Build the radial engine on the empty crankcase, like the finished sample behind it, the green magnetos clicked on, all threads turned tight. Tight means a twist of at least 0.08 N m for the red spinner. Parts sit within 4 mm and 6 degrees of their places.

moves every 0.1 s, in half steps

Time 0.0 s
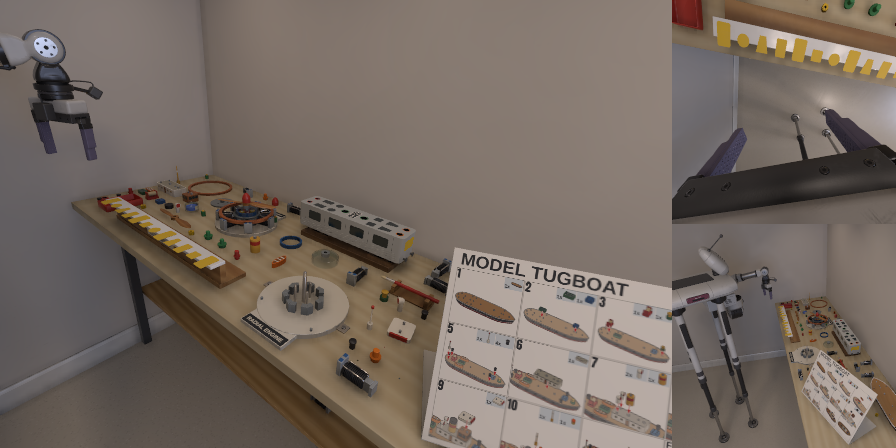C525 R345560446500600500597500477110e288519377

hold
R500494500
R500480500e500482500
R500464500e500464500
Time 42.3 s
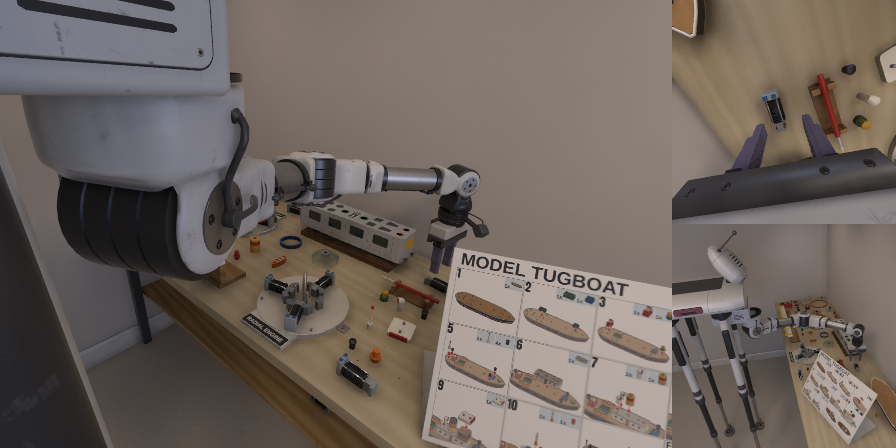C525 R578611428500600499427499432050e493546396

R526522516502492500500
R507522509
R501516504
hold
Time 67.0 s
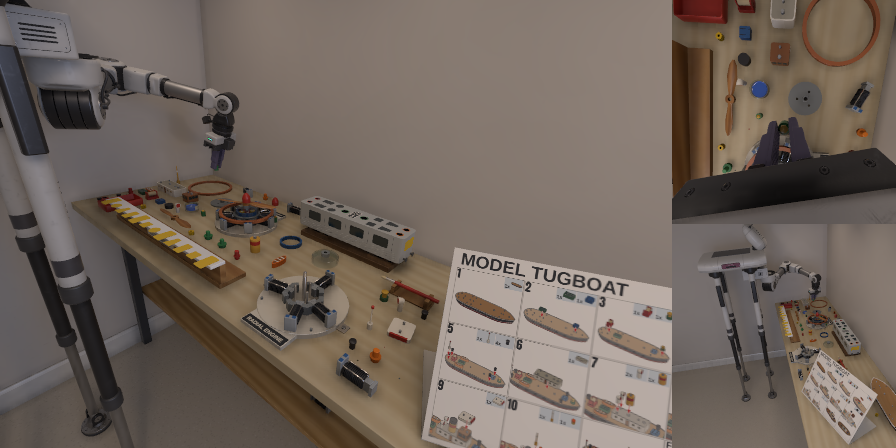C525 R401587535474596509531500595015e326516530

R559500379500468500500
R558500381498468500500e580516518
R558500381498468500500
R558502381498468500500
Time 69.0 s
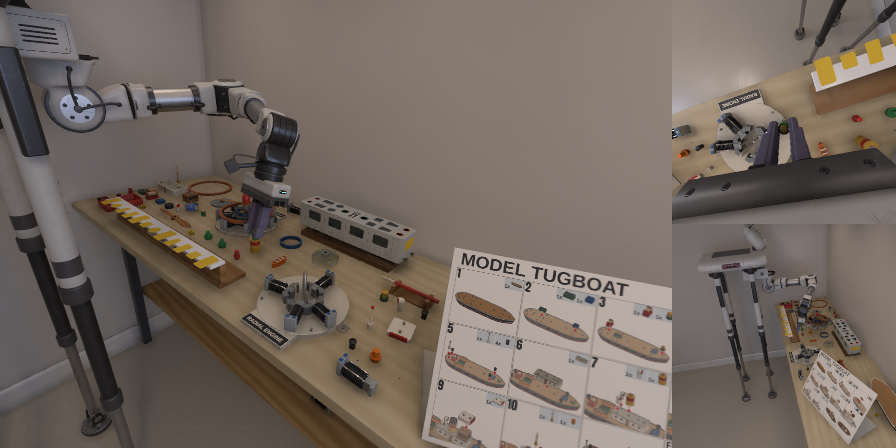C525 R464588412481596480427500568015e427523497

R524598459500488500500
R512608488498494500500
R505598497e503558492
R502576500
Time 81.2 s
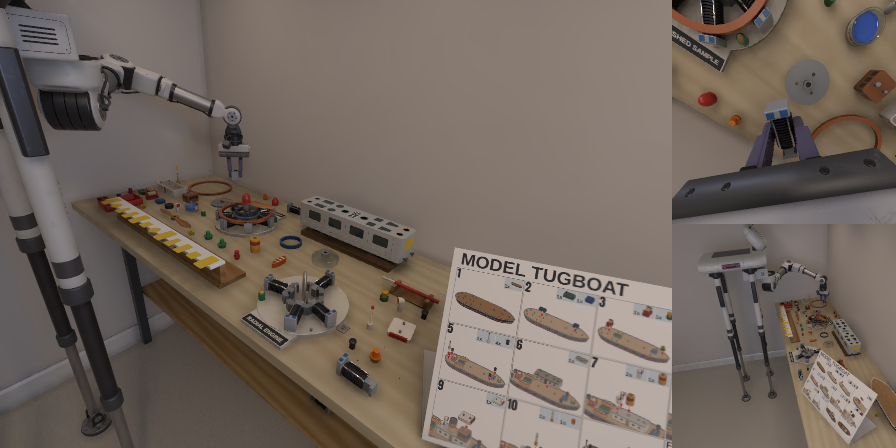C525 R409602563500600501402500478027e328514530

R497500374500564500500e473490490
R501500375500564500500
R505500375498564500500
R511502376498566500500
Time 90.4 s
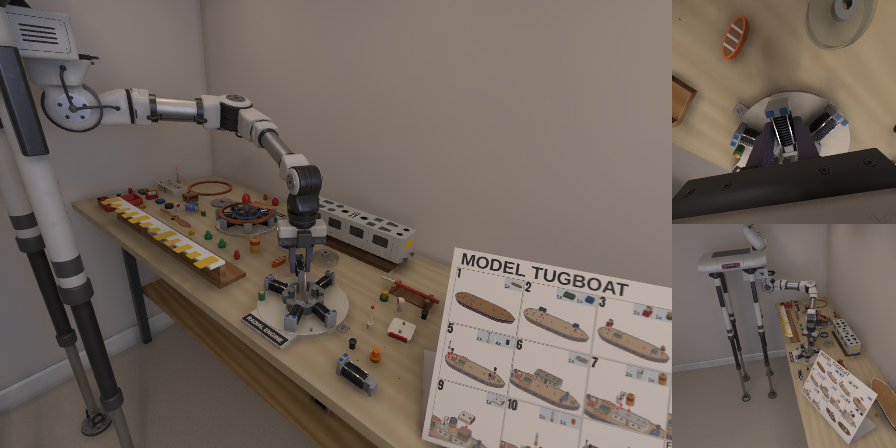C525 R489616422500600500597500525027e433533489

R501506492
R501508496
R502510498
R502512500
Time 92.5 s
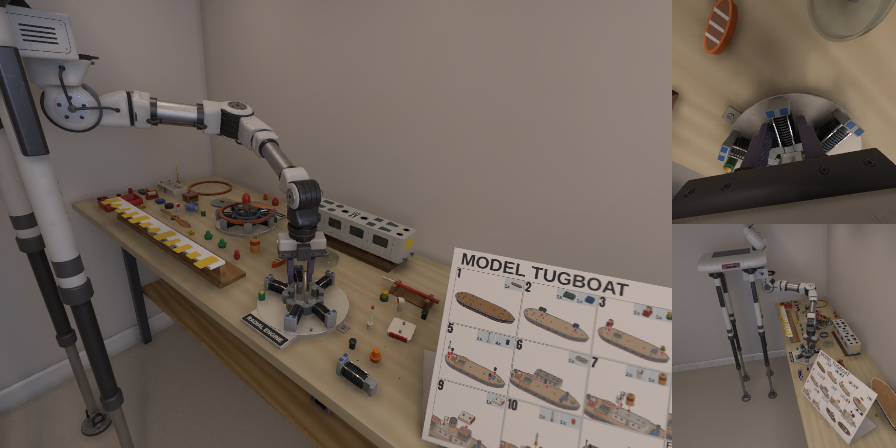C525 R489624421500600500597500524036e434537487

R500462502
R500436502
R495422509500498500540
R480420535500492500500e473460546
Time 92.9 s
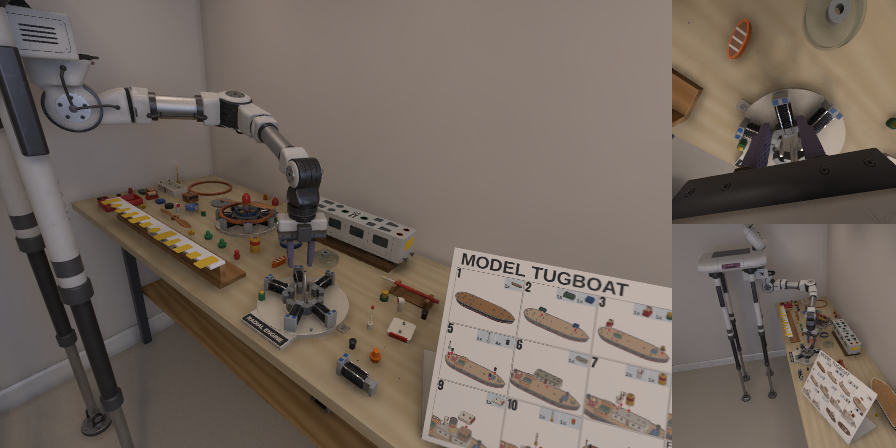C525 R488609422500600500597500525036e433530489

R464434565500486500500
R452464592500482500500
R448488605500478502500
R449500612500476502500
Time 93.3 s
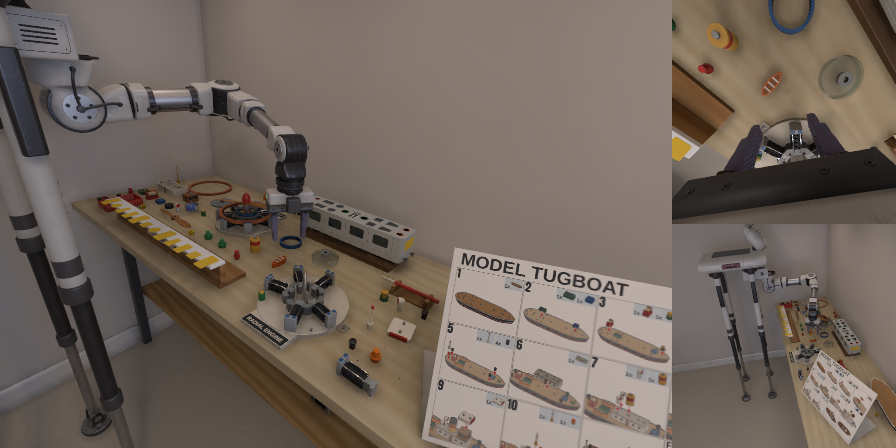C525 R478602442500600500592500539070e421524506

R453502612500478502500
R459502613500478500500
R465500614502476500500
R468500617502476500500
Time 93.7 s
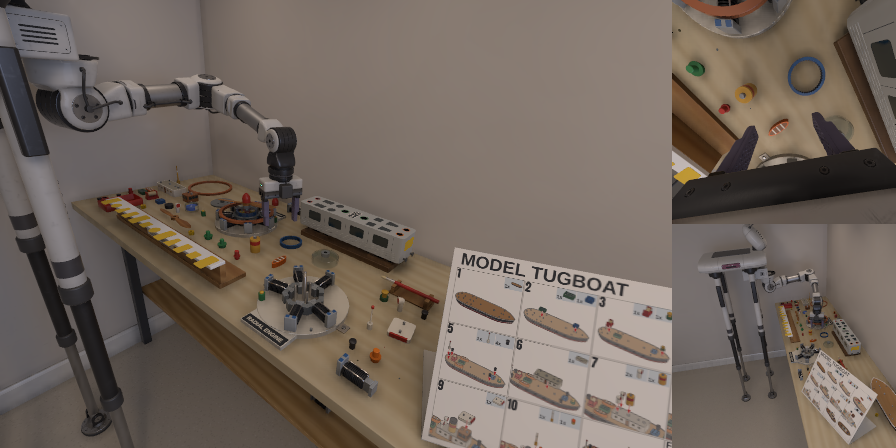C525 R470603463501600500585500552076e403522521

R474500619500478502500
R480500620500478502500
R488500622500476500500
R494502620500476500500
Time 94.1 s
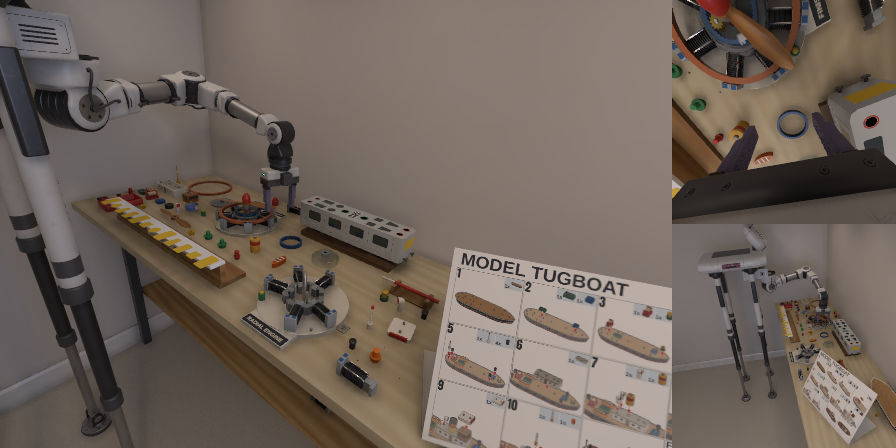C525 R465602492500600499573500568076e387521529

R500502621500478500500
R506500622502478500500
R510500621502478500500
R516500620500476500500
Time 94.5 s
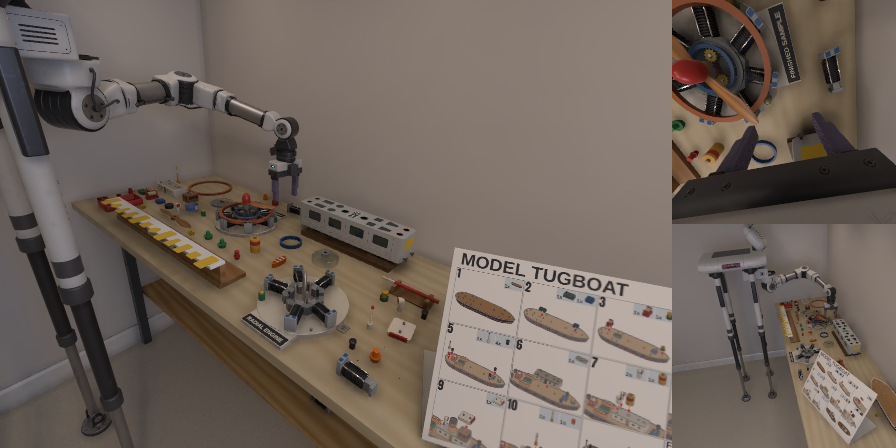C525 R466603515500600500563500578076e379522532

R519506612500478500500
R518522592500482500500
R515540563502488500500
R510548530
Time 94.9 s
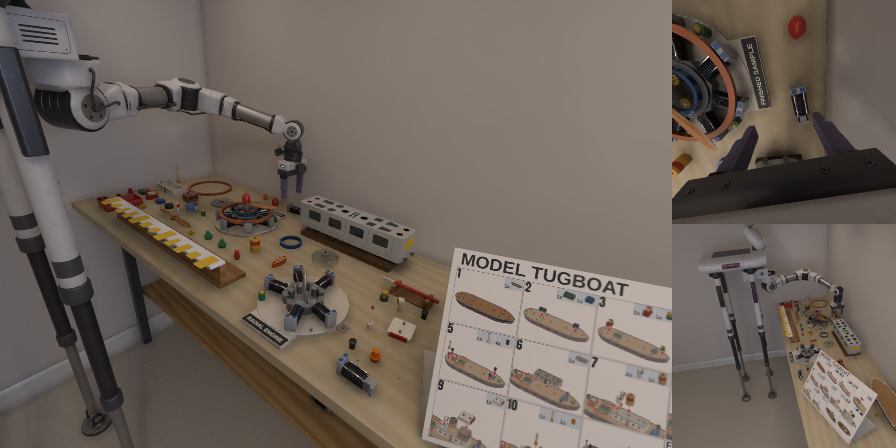C525 R469608536499600500551501586076e381527531

R505546507
R500534498
R500518500500500498500
R500508500
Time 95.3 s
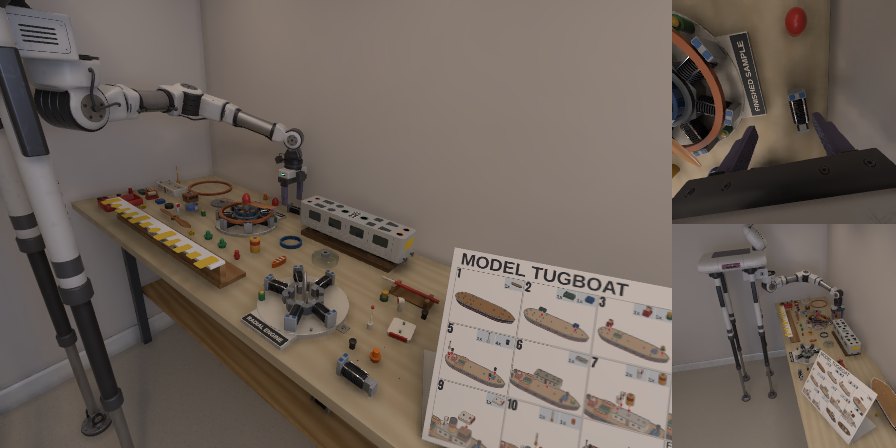C525 R470614536500600500552500586076e382530531

hold
hold
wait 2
R503508505500498500500
R507518509
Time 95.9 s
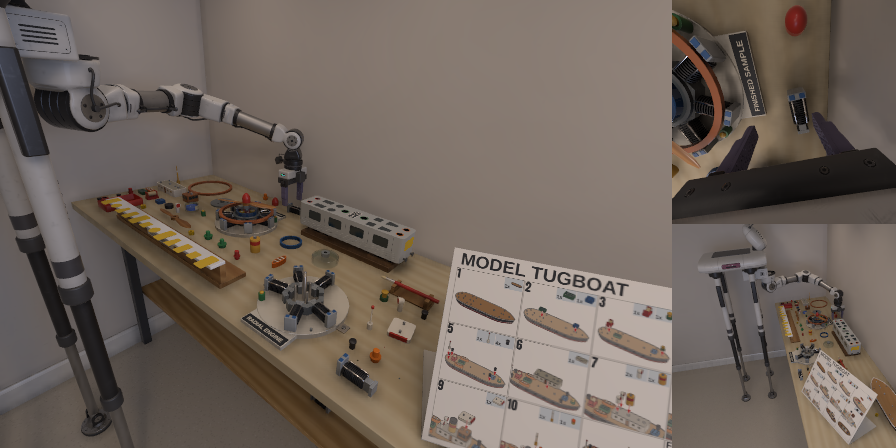C525 R470615536500600500551500586076e383531531

R507534509
R505544505
R504546503
R502540500
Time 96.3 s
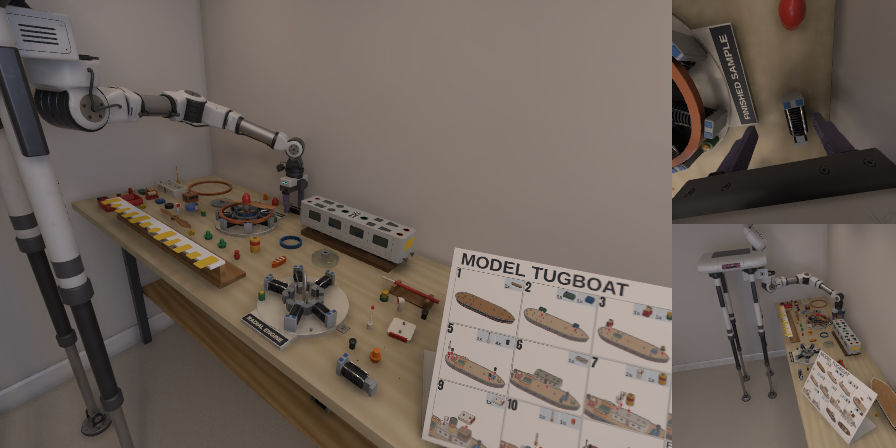C525 R471623537500600500551500586076e385536530

R500528500
R500514500
hold
hold
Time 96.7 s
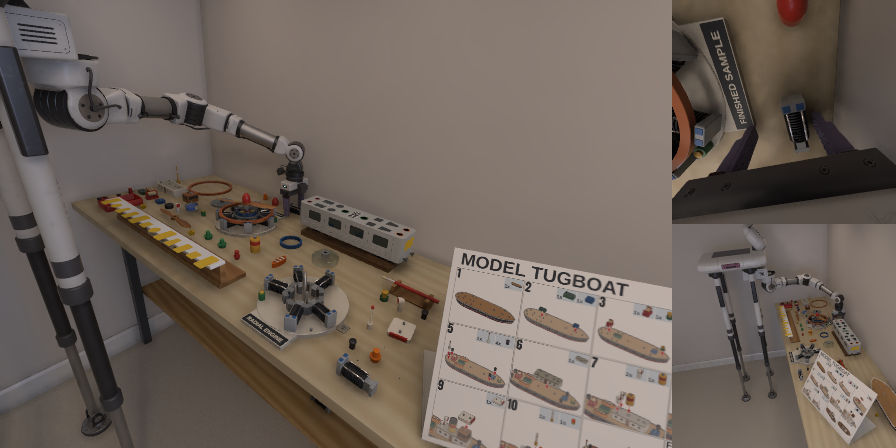C525 R471626537500600499551501586076e386538529

R498512500502498500460
R498512500502498498460
R500512500502500498460
hold
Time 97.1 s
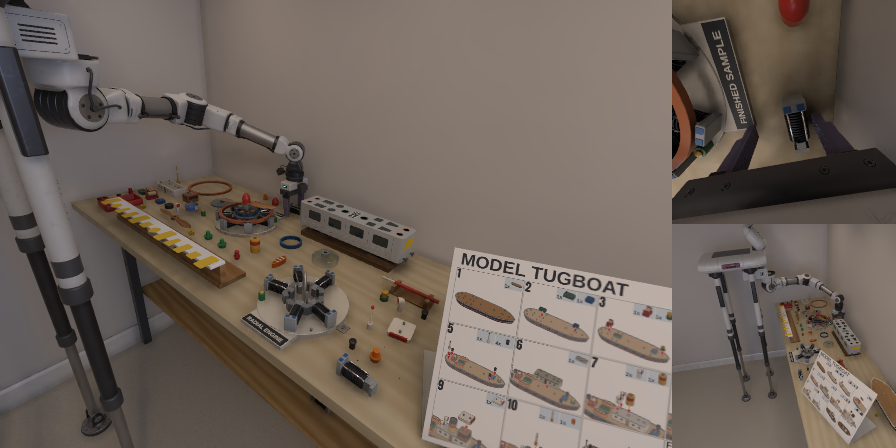C525 R471626537500600499550501586075e386538529

R501510504502500498460
R501512504502500498464
hold
hold
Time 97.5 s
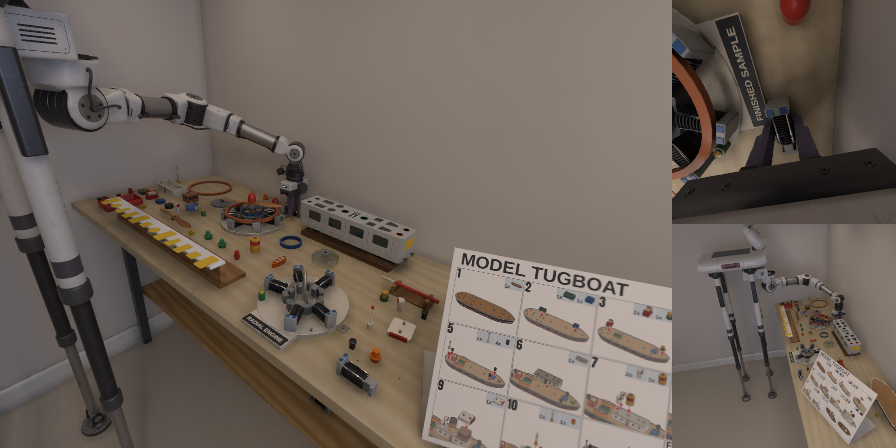C525 R471626537499600499550501586027e386538529

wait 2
R499504504
R499488504
R499464504
R500434502
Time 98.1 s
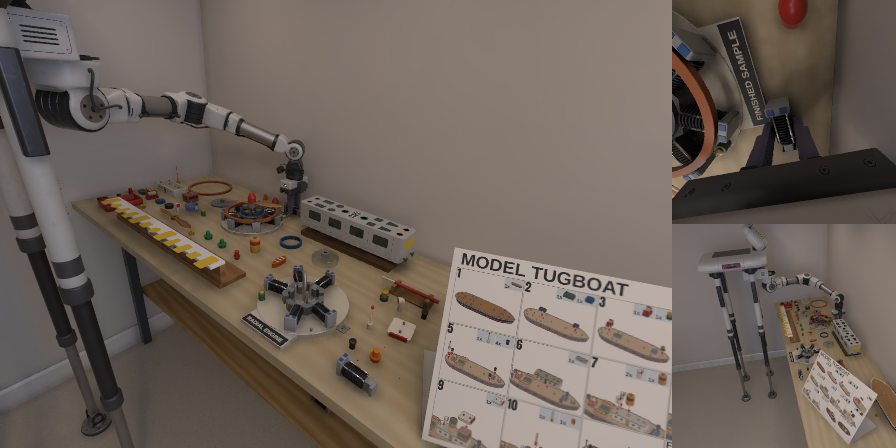C525 R471623538500600500551500586027e385535530

R500430500
R500448500
R500472500
R500488500
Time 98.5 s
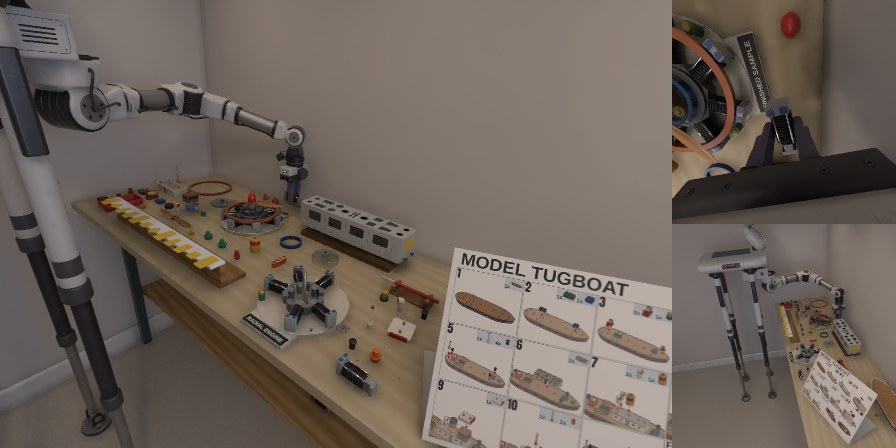C525 R471612538500600500550500586027e383529531

hold
hold
hold
R500484500
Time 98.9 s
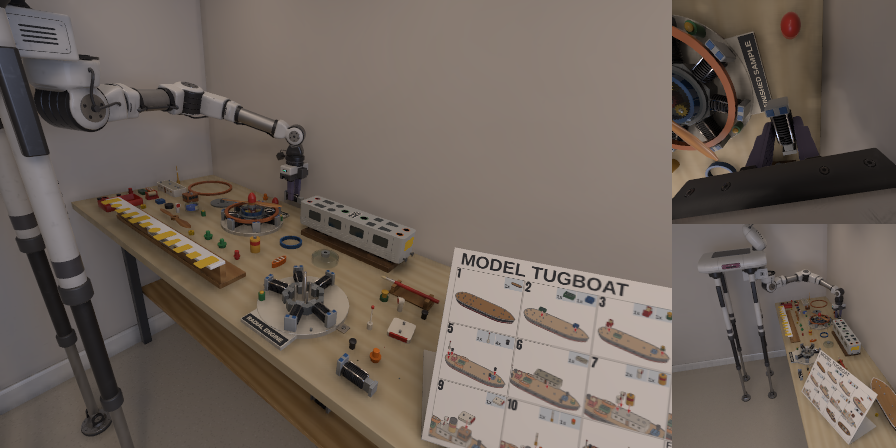C525 R471611537500600500550500586027e383529531

R501466496500504500500
R502444486500512500500
R506430473500522500500
R512430447500540500500
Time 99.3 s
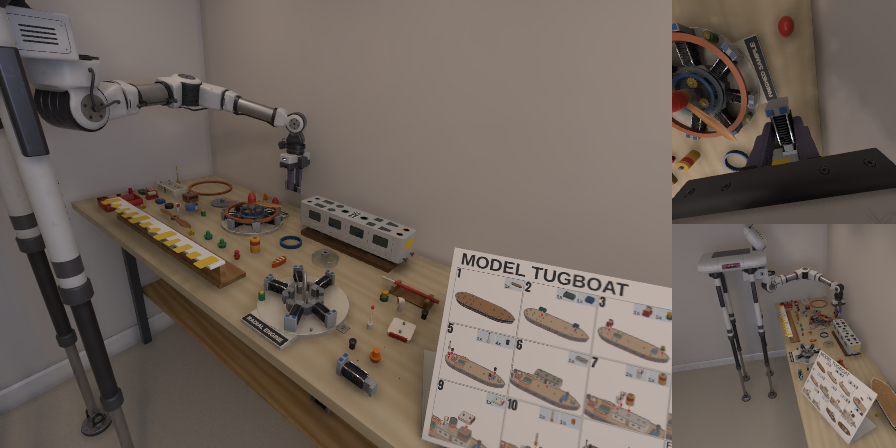C525 R472598533500600500560500580027e382523531

R516440422500558500500
R520462406500572500500
R523480402500578500500
R523492398500578500500
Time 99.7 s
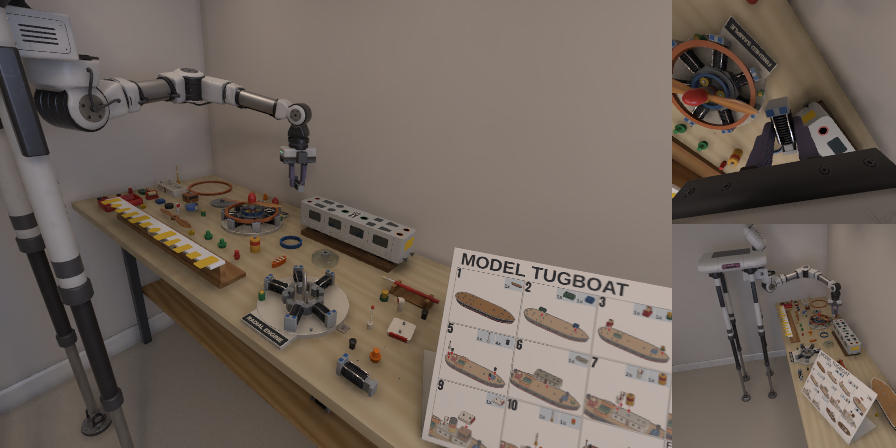C525 R477591513500600500592500538027e387519529

R523498398500578500500
R522500396500580500500
R523500398498580500500
R523500398498578500500
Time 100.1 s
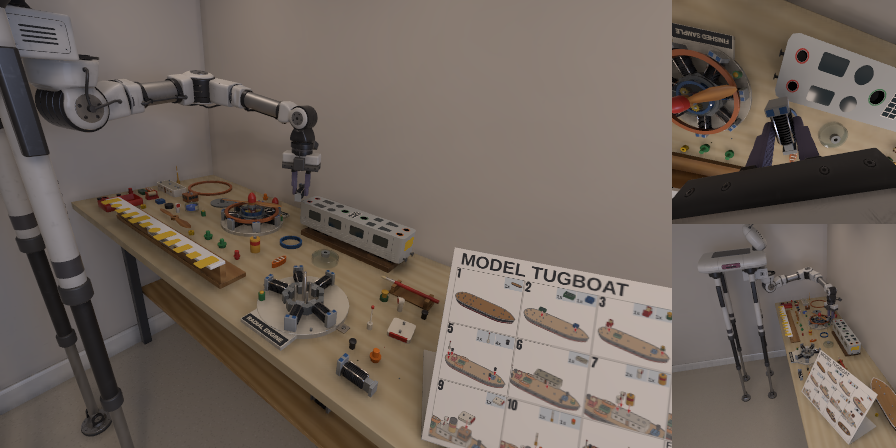C525 R481591494500600500599500488027e396519524

R523500398500578500500
R522500396500580500500
R523500398500580500500
R523500398500578498500
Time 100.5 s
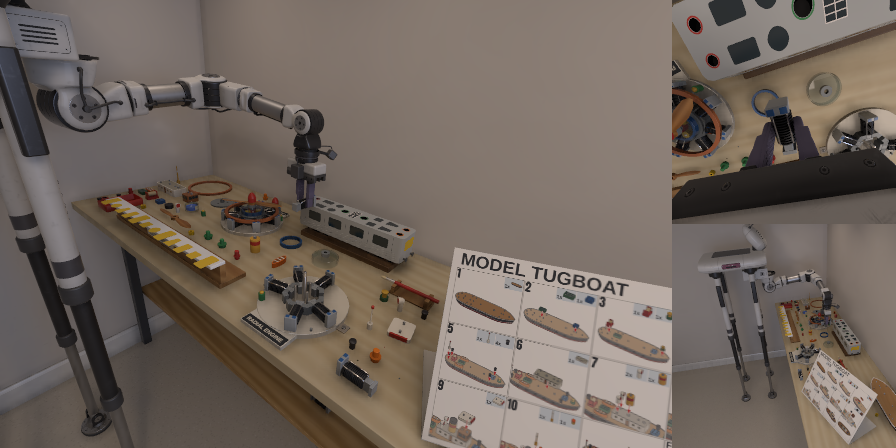C525 R487591470500600500571500429027e408521517

R523500398498578498500
R523500398498578500500
R523500402500578500500
R519502414500568498500
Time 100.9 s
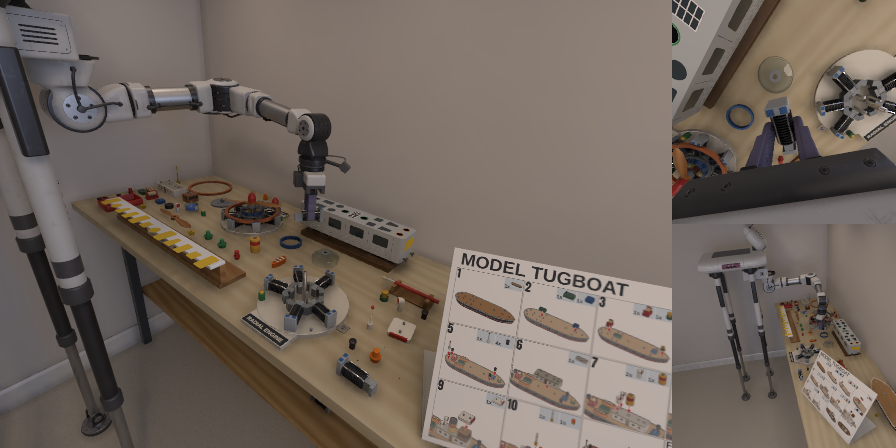C525 R492591448500600500521500402027e420522506

R514506433500552498500
R508516463500528500500
R504522486
R502516500
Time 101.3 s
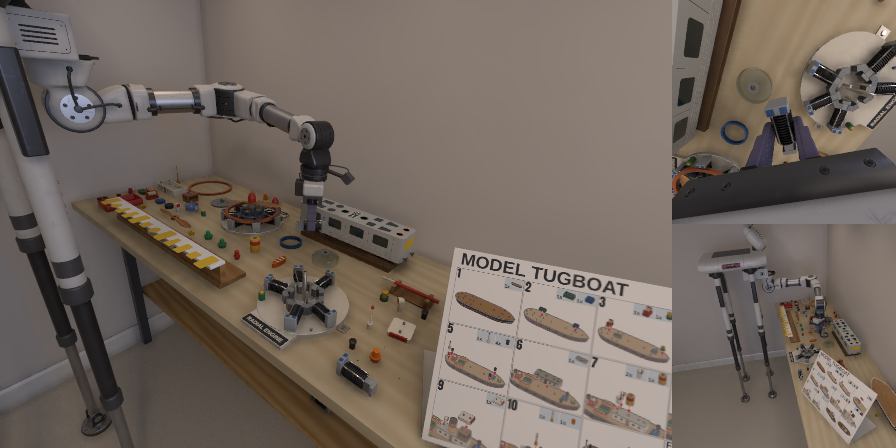C525 R494595441500600500503500400027e425525500

R500506500
hold
hold
R500500500500502500500
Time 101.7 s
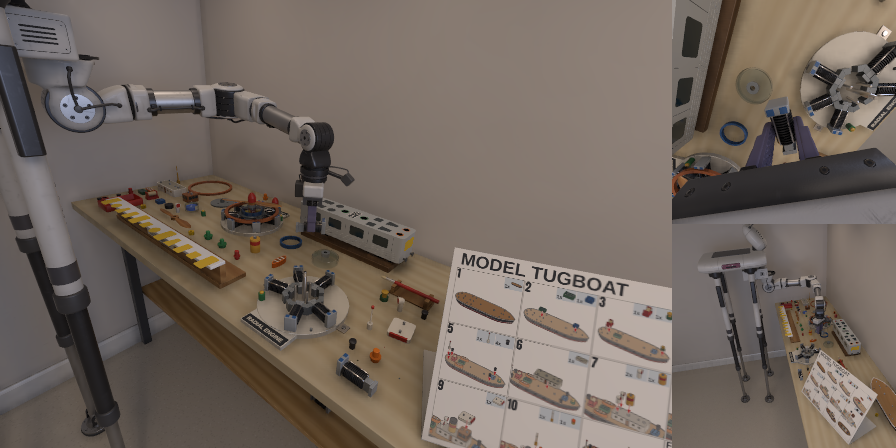C525 R494595441500600500504500400027e425525500

B498496500
B494488500
B489480500
R500500498 B485472500
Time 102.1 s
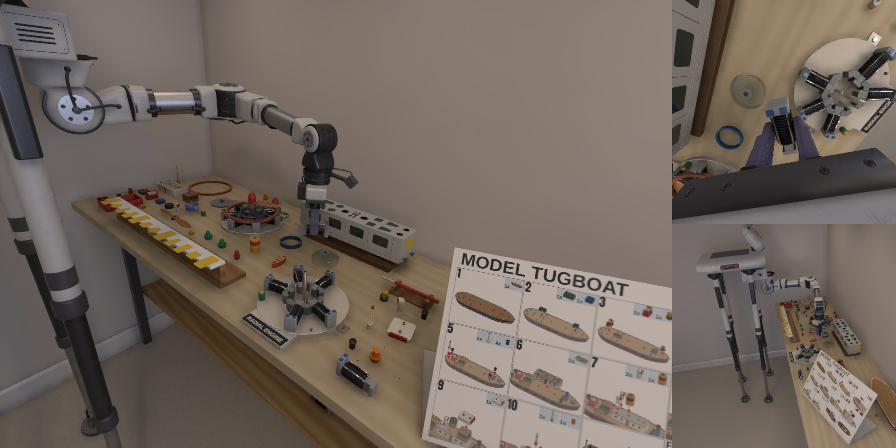C525 R496595436500600500503500400027e427525496

B482467500
B480463500
B479462500
B480462500
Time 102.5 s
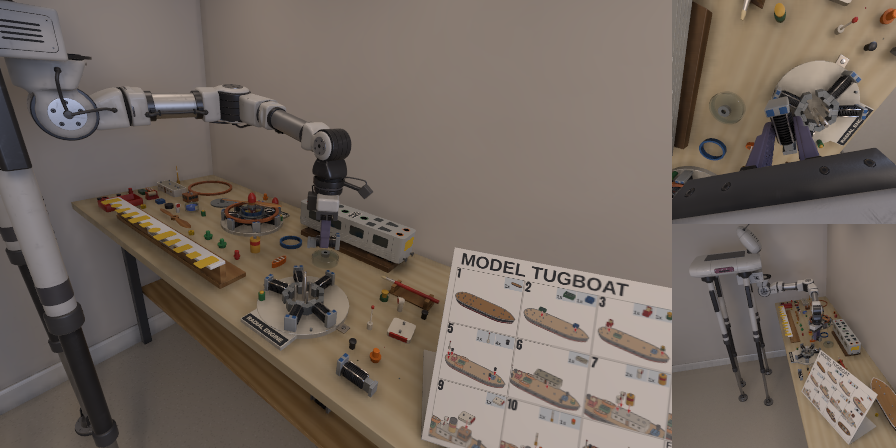C525 R504595419500600500503500400027e434525480

B481465500
B484469500
B487475500
B491483500
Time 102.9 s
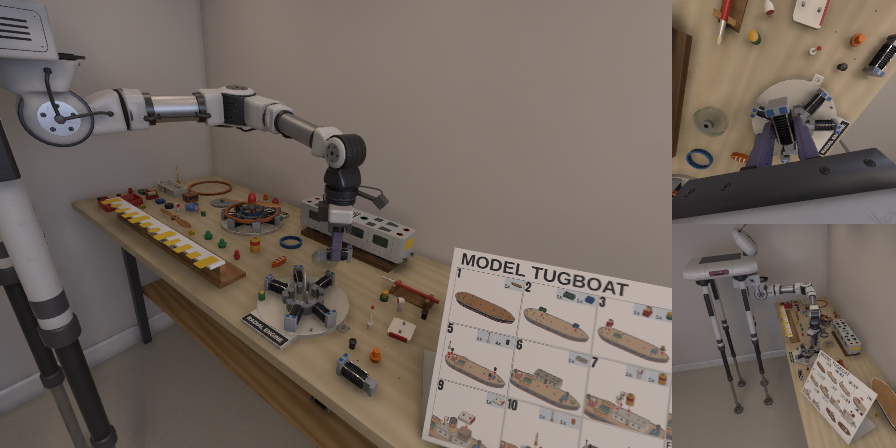C525 R509595407500600500503500400027e441525466

B495492500
hold
hold
hold
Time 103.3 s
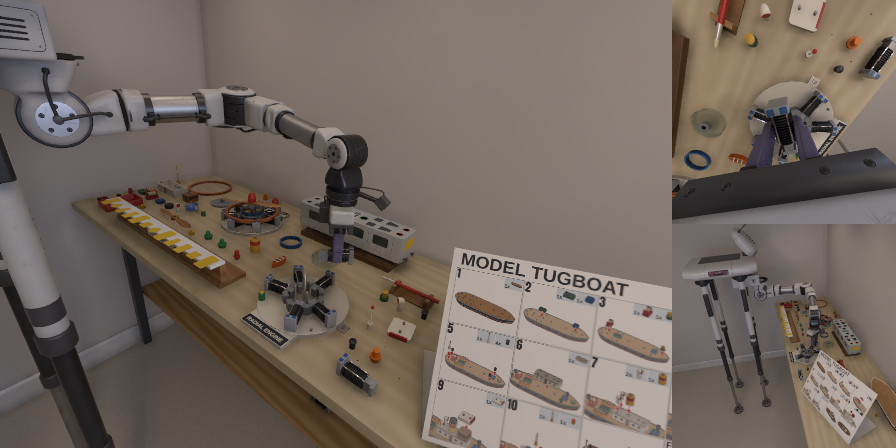C525 R510595406500600500503500400027e442525464

hold
hold
hold
R500502500
R504516499
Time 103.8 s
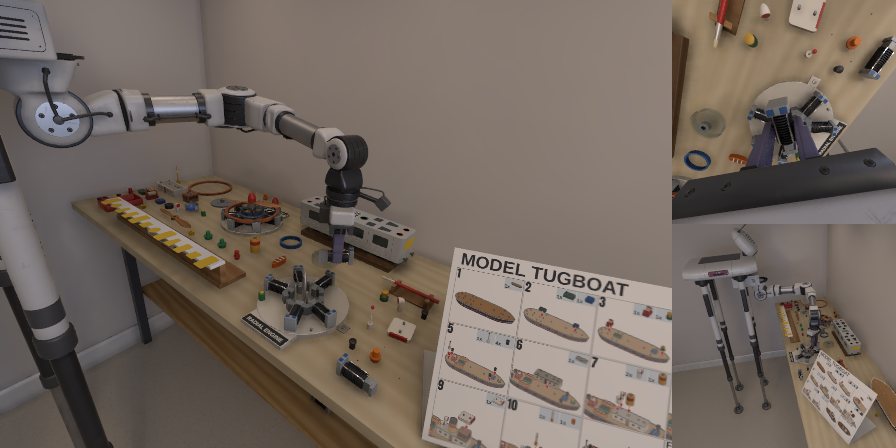C525 R510595405500600500503500400027e442525464

R507532497
R505556497
R504572499
R502570500
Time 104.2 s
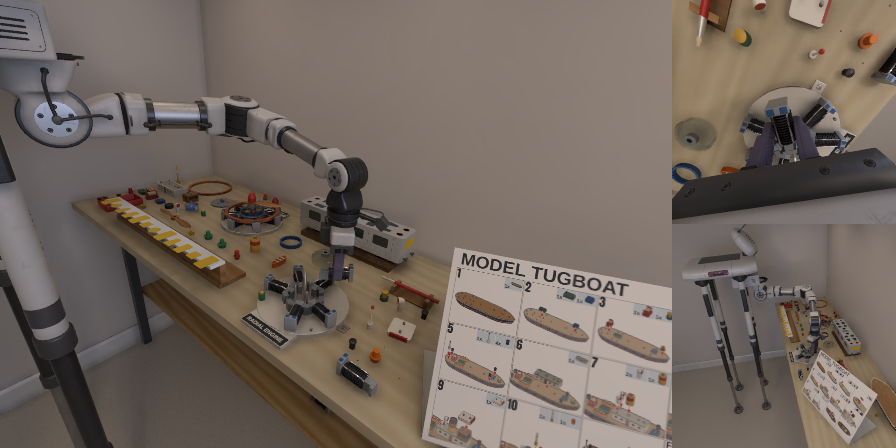C525 R511608405500600500503500400027e443531463

R500554500
R500536500
R502520500
R500510500
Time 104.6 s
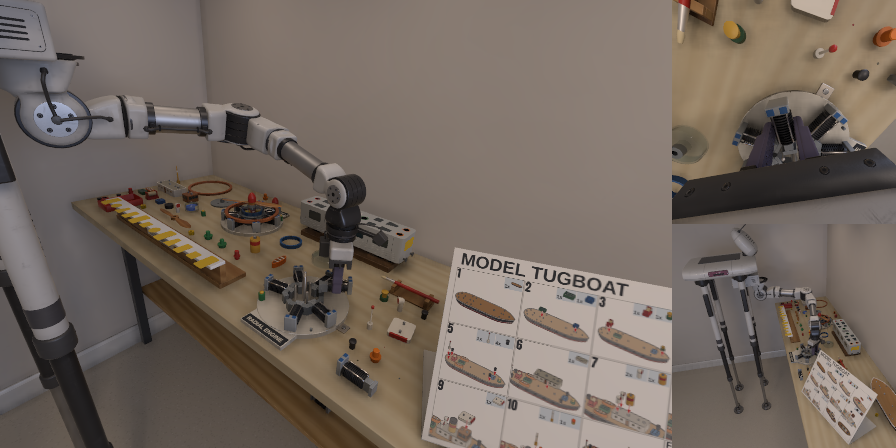C525 R511615405500600500503500400027e444535462

hold
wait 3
R498500500
R494502497502500500500
R492504497504500501500
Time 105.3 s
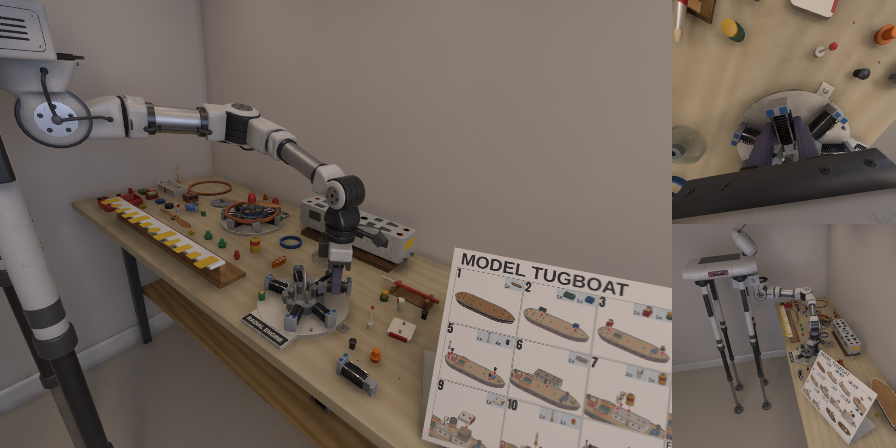C525 R511615405500600501503501400027e444535462

R494506499
R498508500
R500512500
R500512500
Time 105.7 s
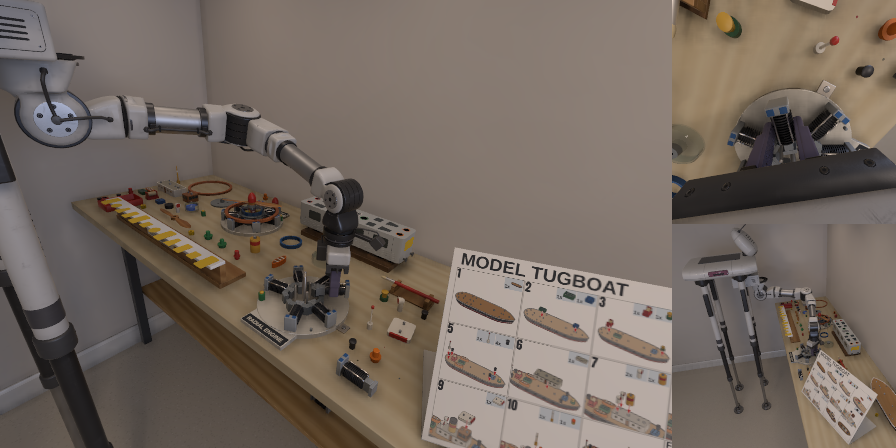C525 R510617405500600502503502400027e444536461

R500512500
R500510500
R500510500
R500510500
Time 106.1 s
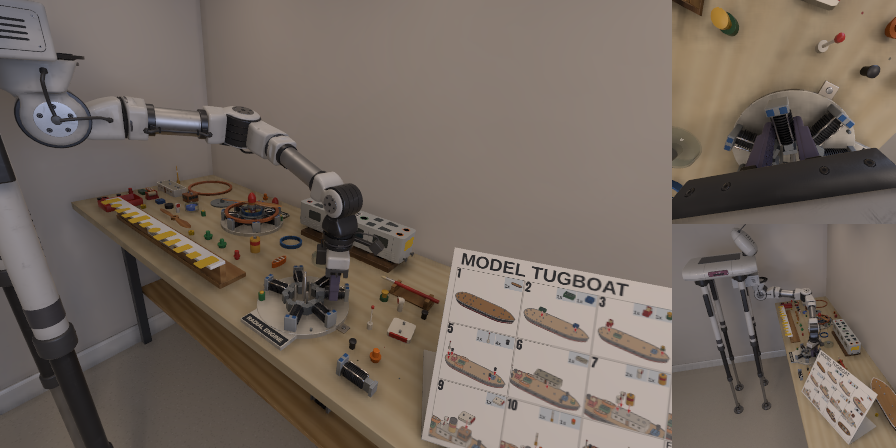C525 R510619405500600502503502400027e444537461

R500512500
R500512500
R500512500
R500512500
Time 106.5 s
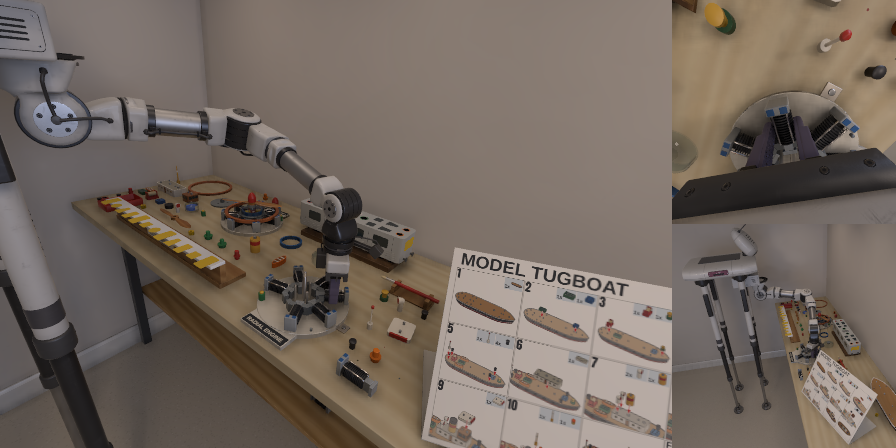C525 R510622405500600502503502400027e444538461

hold
hold
R500502500500500500510
R500502500500500500509
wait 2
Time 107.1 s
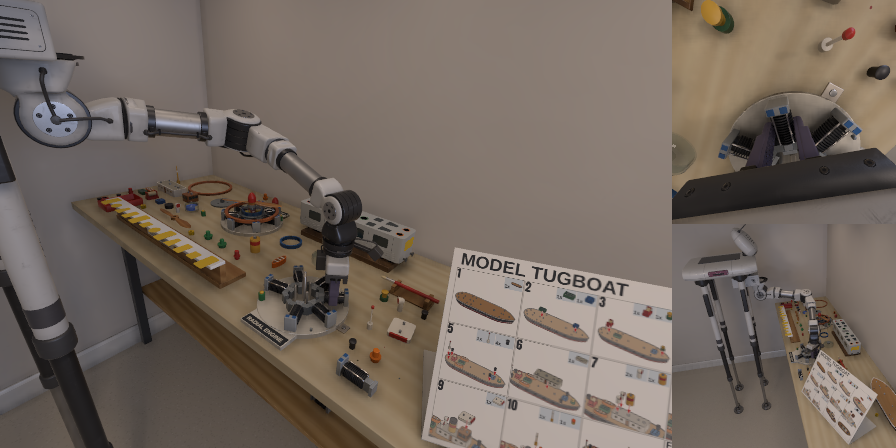C525 R510623405500600502502502400032e444539461

hold
hold
R500496500
R500484500
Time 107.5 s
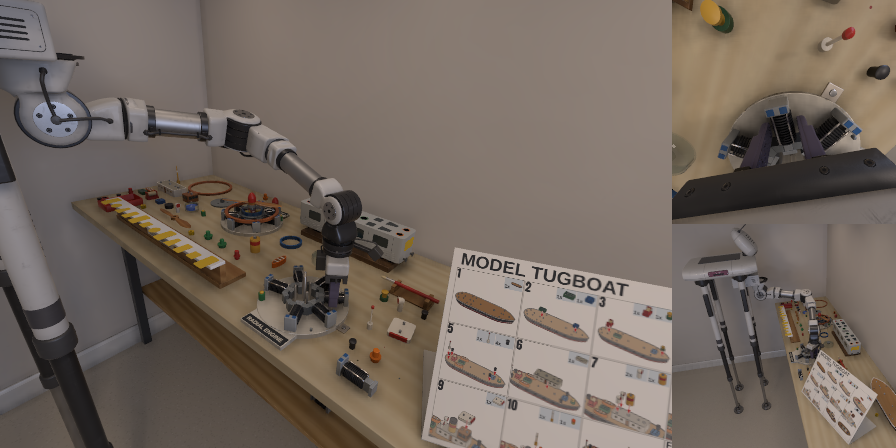C525 R510623405500600502502502400036e444539461

R500468502
R495446503
R491426509500496500503
R469422532500486500500
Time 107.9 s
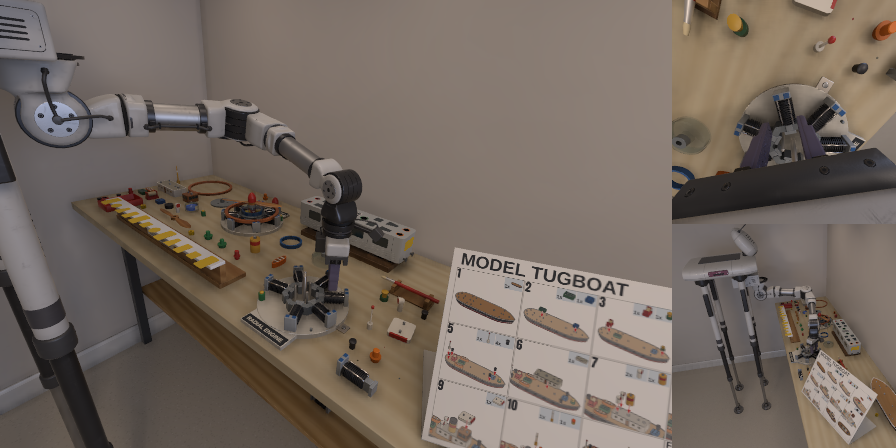C525 R508610406500600502505502400036e443533463

R441434558500476500500
R422460577500470500500
R412484586500466502500
R410498587500462502500
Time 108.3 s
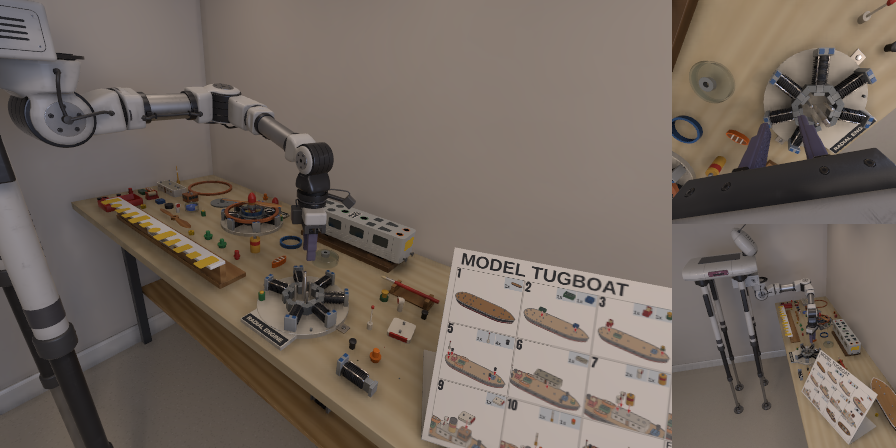C525 R494603420500600502524502403039e428525479

R410502589500462502500
R410502589500462502500
R410500589500464500500e384494557
R410500587500464500500
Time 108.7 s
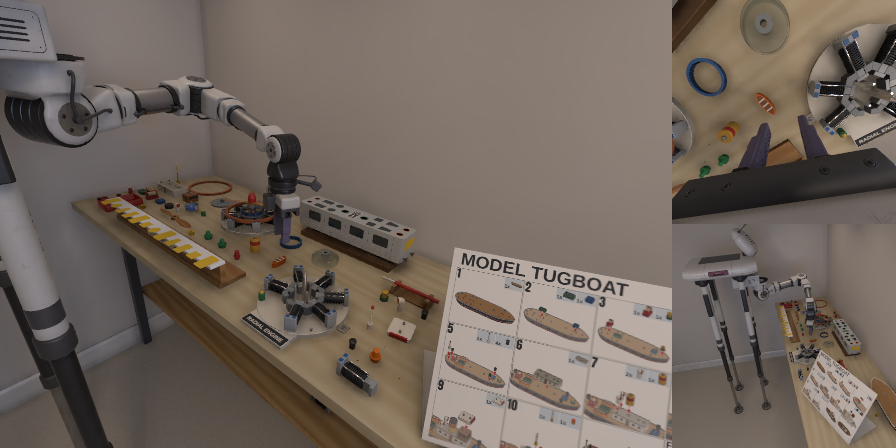C525 R472603441500600501553501415039e405523492

R410500587500462500500
R410500587500462502500
R412502588500464502500
R412502588498464500500
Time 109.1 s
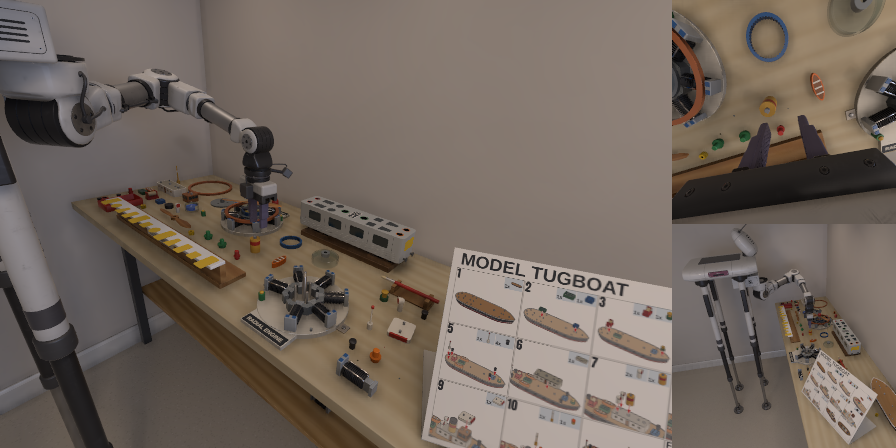C525 R453603460499600501574501432039e378521499

R412500588500464500500
R412500588500464500500
R412500588500464500500
R412500588500464502500
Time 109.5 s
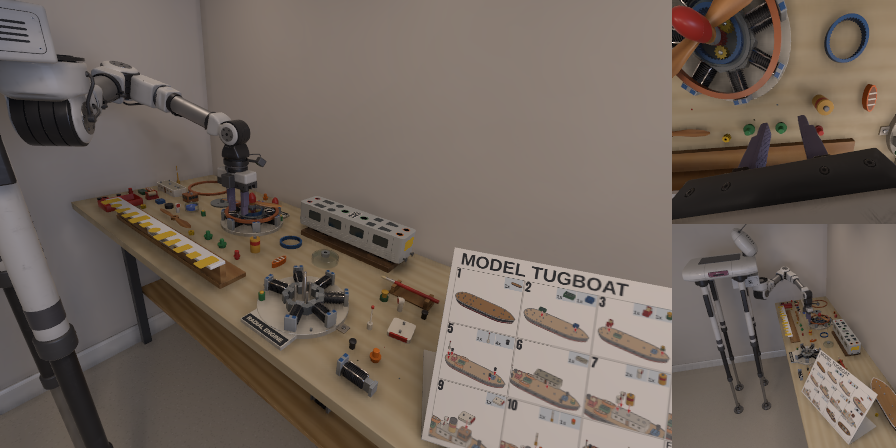C525 R434603479500600500589500455039e351518497

R412500588500462502500
R412500590500462500500
R412500590500464500500
R412500588500464500500
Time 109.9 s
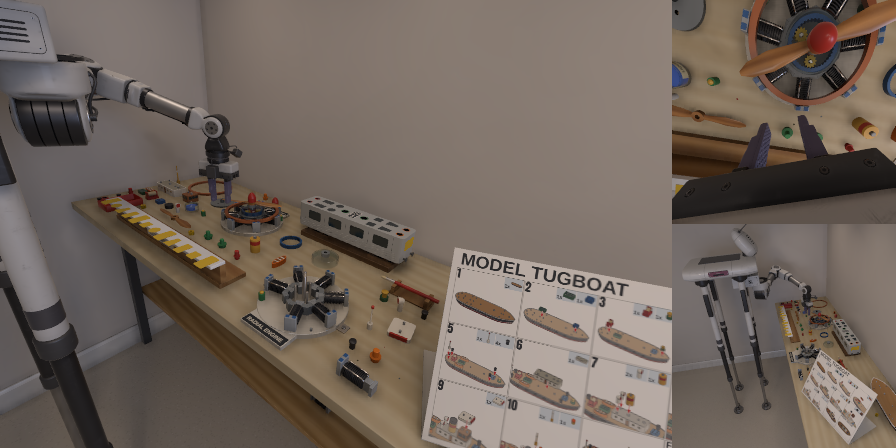C525 R414603497500600499598500481039e331516489

R412500588500464500500e431506463
R412504588502464500500e439508464
R414510586502464500500
R431530570500470500500
